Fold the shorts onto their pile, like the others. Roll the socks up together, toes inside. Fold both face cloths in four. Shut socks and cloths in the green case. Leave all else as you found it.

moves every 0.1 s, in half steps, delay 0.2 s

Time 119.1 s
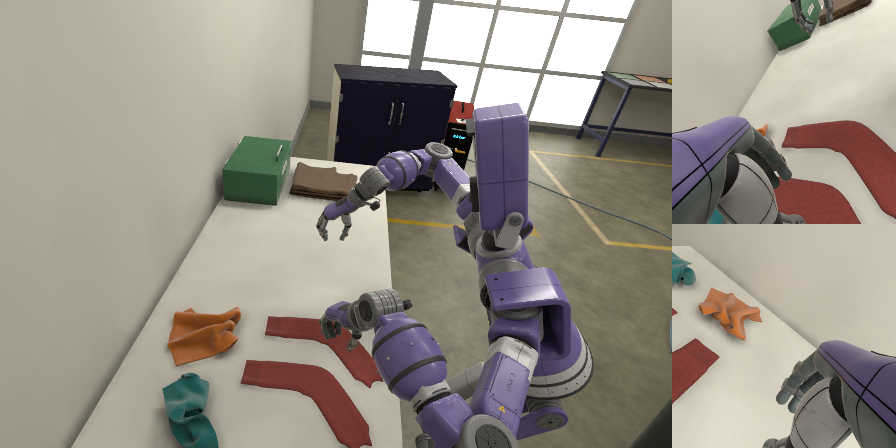C532 R517687527500600500400500495036t515521624i521573625m504572625r487572622e597638581 L524689425500600500561500421036t515479624i521428625m504428625r487427622e573657344

B487523512
B488521511
B490519510
B491518509
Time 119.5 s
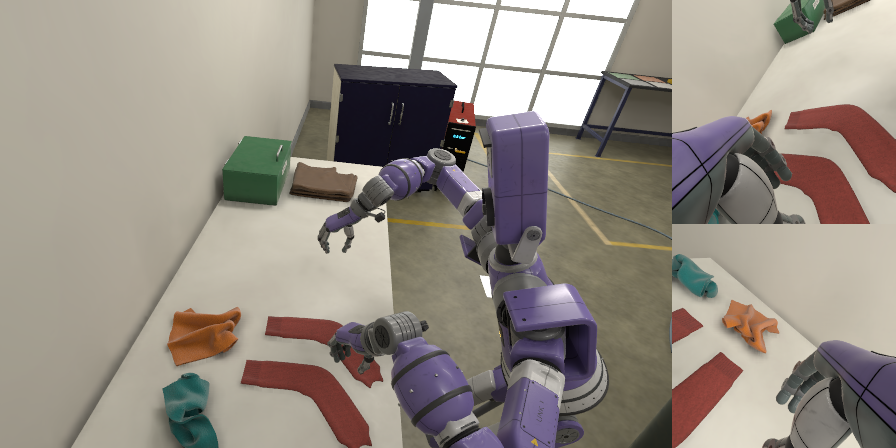C532 R518687511500600500400500491036t515521624i521573625m504572625r487572622e597638568 L529689410500600500564500423036t515479624i521428625m504428625r487427622e581657330

B492516508
B493514507
B494512506
B495509505
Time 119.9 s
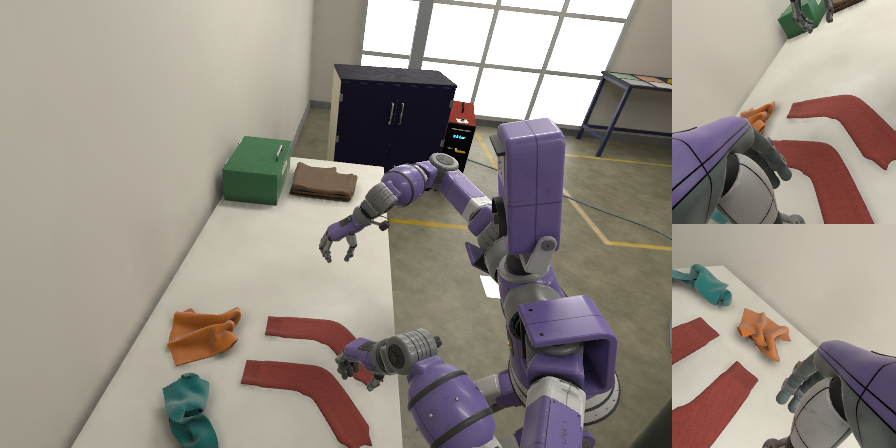C532 R520687501500600500401500489036t515521624i521573625m504572625r487572622e597638559 L533689399500600500566500425036t515479624i521428625m504428625r487427622e588657321

B496507504
B497505503
B499503501
hold
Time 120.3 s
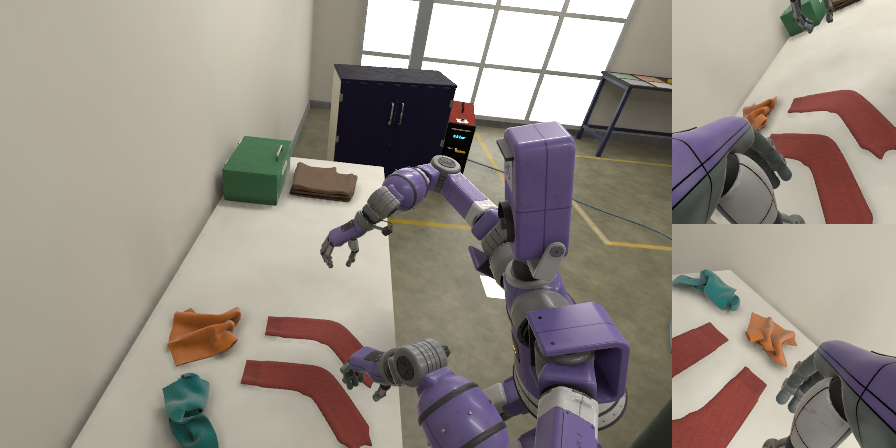C532 R521687495500600500401500487036t515521624i521573625m504572625r487572622e597638554 L536689394500600500567500426036t515479624i521428625m504428625r487427622e592657316

hold
hold
hold
hold
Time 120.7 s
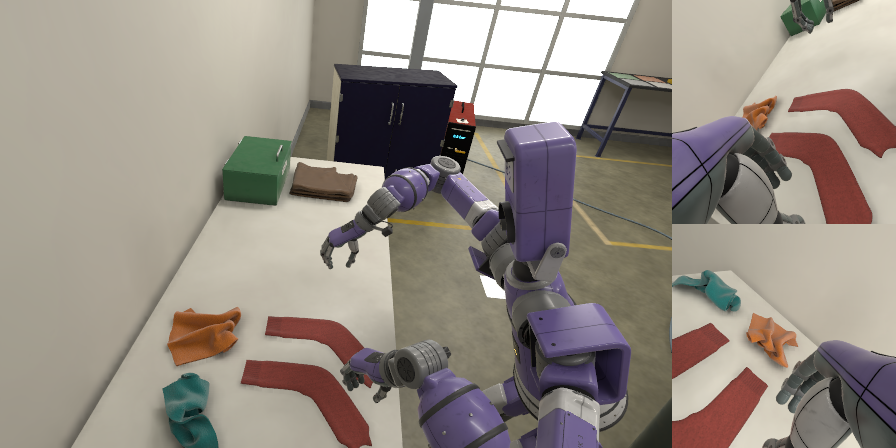C532 R521687495500600500401500487036t515521624i521573625m504572625r487572622e597638553 L536689394500600500567500426036t515479624i521428625m504428625r487427622e592657315

hold
R487508497 L501508514
R476518493500502500500 L504518530500502500500
R461528490500504500500 L508530545500504500500
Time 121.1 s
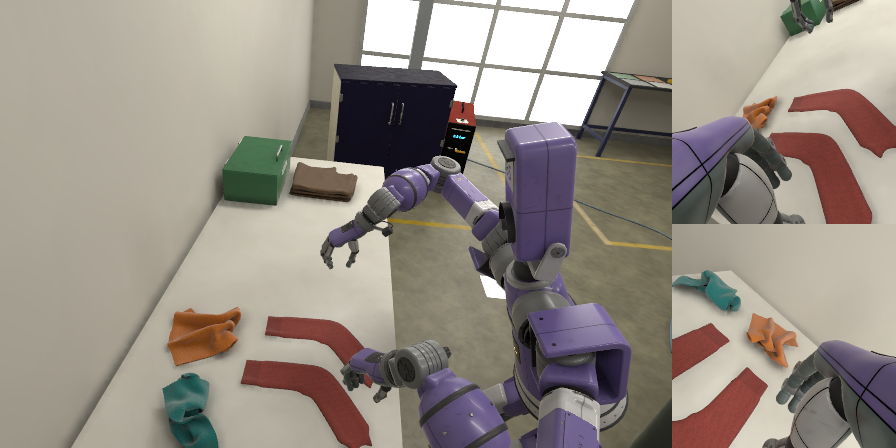C532 R521687495500600500401500487036t515521624i521573625m504572625r487572622e597638553 L536689394500600500567500426036t515479624i521428625m504428625r487427622e592657315

R452534488500504500500 L508538558500504500500
R450538486500504500500 L509542561500504500500
R450542486500504500500 L509544561500506500500
R450542486500504502500 L509544560500506500500
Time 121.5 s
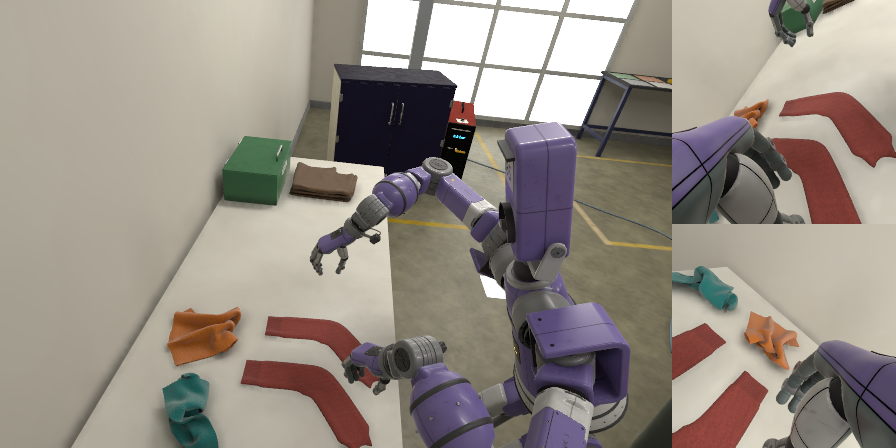C532 R512693492500600500401500490036t515521624i521573625m504572625r487572622e590638550 L537696404500600500566500424036t515479624i521428625m504428625r487427622e586661318

R450544488500504502500e459508472 L509544560500506500500
R452546488500506502500 L511546559500506500500
R454546487 L510548557
R454550487500504500500 L512550557502506502500
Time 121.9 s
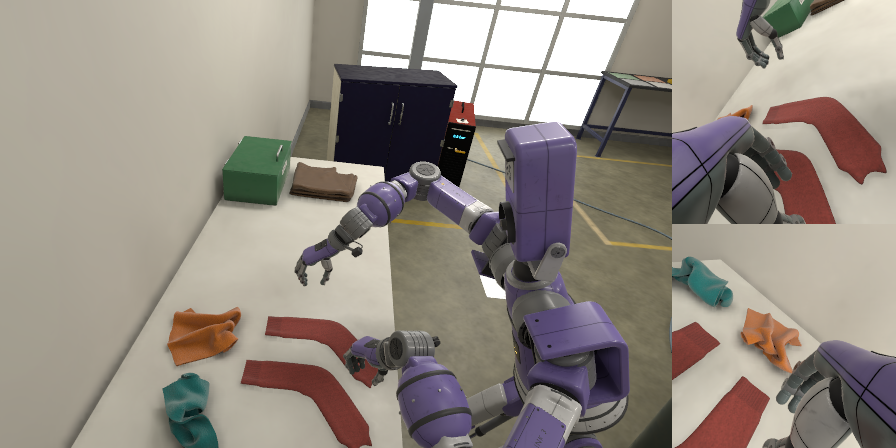C532 R502702490500600500400500493036t515521624i521573625m504572625r487572622e581640544 L539705416500600499562499422036t515479624i521428625m504428625r487427622e577668326

R454552487498506500500 L512550555502506502500
R457556489500506502500 L511552551500506500500e478534539
R461556490500506502500 L510554549500506500500e482532539
R463560489 L512556548500506500500
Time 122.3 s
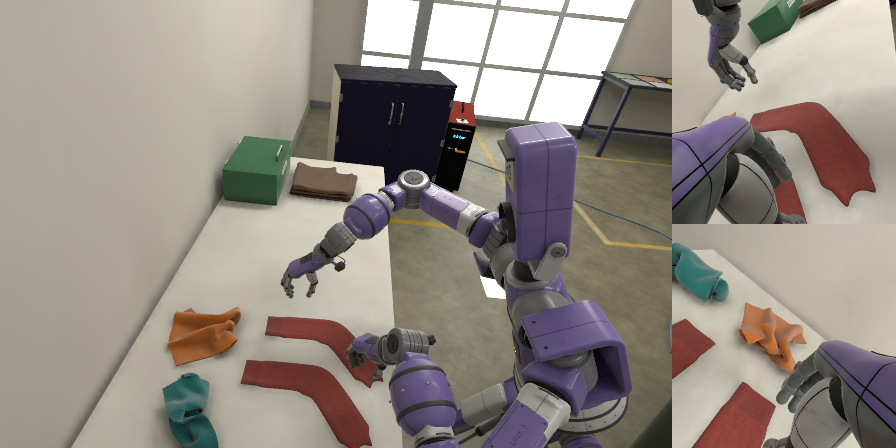C532 R493713487501600500400501497036t515521624i521573625m504572625r487572622e573644537 L541715428500600500559500419036t515479624i521428625m504428625r487427622e572677334

R463562489500504502500e470528463 L512556547500504500500
R465564491 L511558543500504500500
R467564491500502502500 L513558540
R474562493500502500500 L511554534500504502500
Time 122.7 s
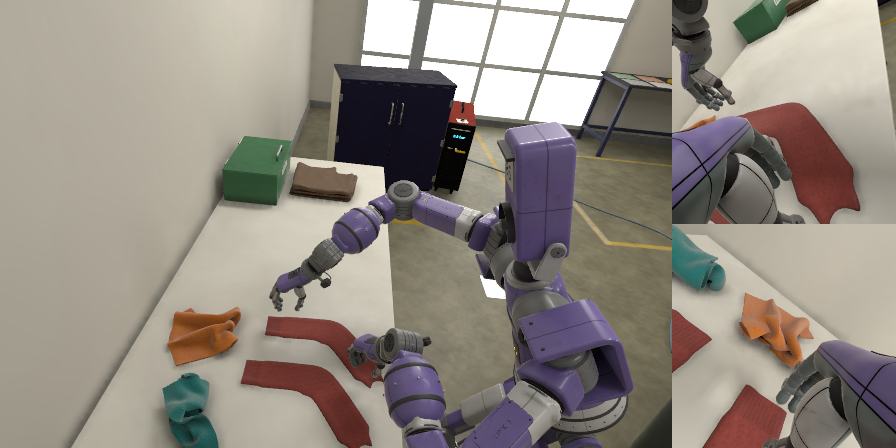C532 R485725485500600500400500499036t515521624i521573625m504572625r487572622e566651530 L544727438501600500556499417036t515479624i521428625m504428625r487427622e568684343

R480554494500502500500 L510546527
R487540497 L506534519
R491530498 L504524511
R496516499 L503512505
